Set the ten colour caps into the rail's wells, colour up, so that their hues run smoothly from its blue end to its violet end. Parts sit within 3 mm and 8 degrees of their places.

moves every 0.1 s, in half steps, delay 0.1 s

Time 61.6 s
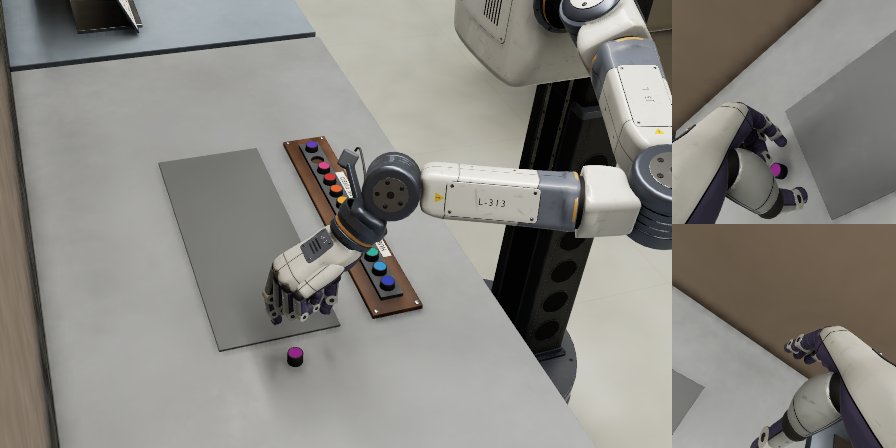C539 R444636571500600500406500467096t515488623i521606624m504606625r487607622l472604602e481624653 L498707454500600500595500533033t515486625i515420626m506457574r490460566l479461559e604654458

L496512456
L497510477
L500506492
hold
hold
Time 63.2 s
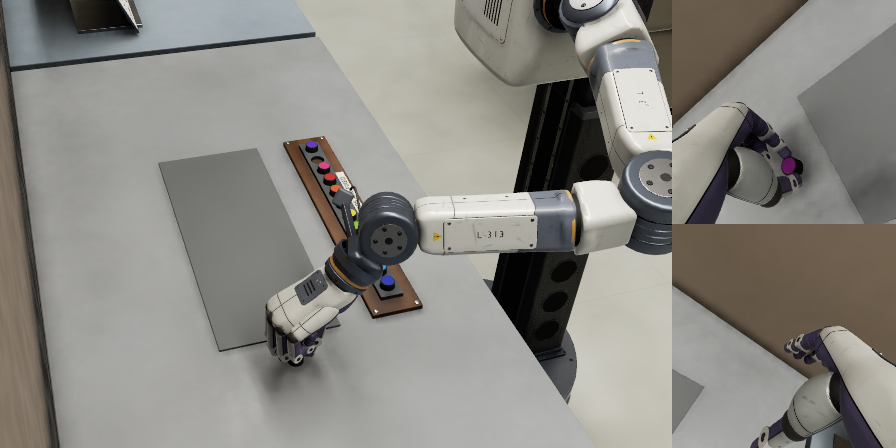C539 R444636571500600500406500467096t515488623i521606624m504606625r487607622l472604602e481624653 L497715448500600500595500533008t515470624i516439626m506457573r490460565l479461559e602656458

L500484502t501490498m500500497r500500497l501500497
L501466513m500500497r500500497
L502452527m500500497r500500497l501499498e503480497
L501442556m500500497r500500497l500500498
L504440581
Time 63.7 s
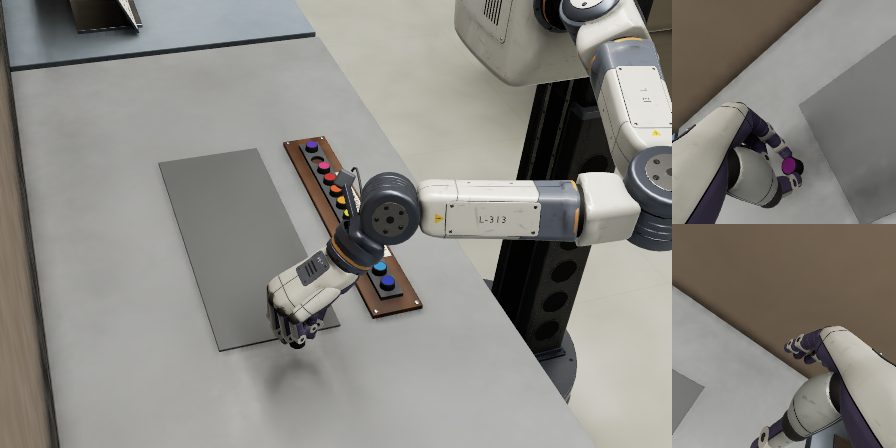C539 R444636571500600500406500467096t515488623i521606624m504606625r487607622l472604602e481623653 L497706453500600500594500533007t515470625i516439626m507456569r490460561l479460555e603653457

L505448602t501491497m500500497r500500497l500500498
L506460606
L505470612m500500497r500499498l500499498
L505476612
L504482614m500499498r500499499l500499498
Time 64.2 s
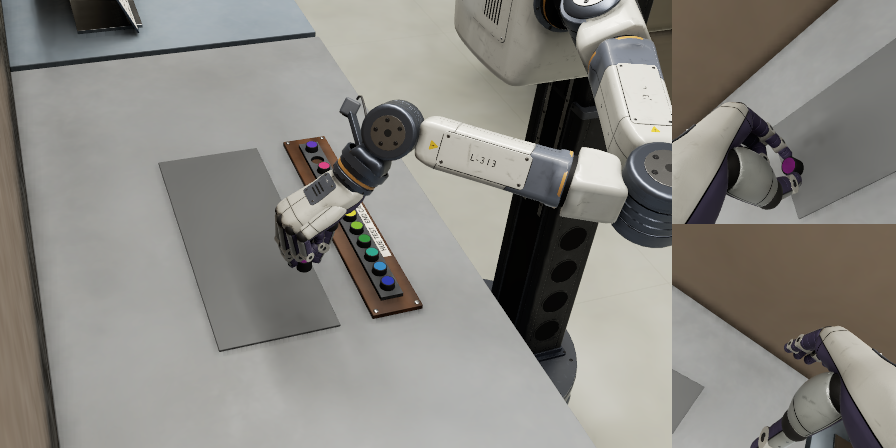C539 R444636571500600500406500467096t515488623i521606624m504606625r487607622l472604602e481624653 L499696480500600500594501533007t515470624i516439626m507456565r490459558l479460552e600654458

L506488614e449516507
L506492616m500499498r499499499l500499499
L504494614
L504498614
L506502614t501492498r500499499
